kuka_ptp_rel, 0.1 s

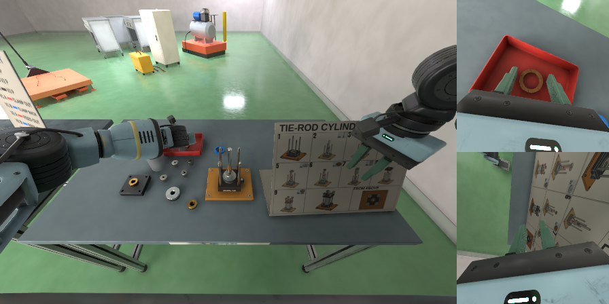R joints 120 65 -75 120 100 -104 121, 417 -310 220, 1 1 -100, 90 43 1, 26. L joints 112 24 -113 71 44 -54 -92, 732 213 27, 68 18 -71, 25 -97 0, 60. Torso joints 415. Base. Head 0 45. Camera 191 0 504, 71 0 -71, 0 -100 0

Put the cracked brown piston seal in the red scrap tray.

L: PTP_REL {A1 0.10, A2 0.04, A3 0.03, A4 0.11, A5 0.07, A6 -0.09, A7 -0.05}
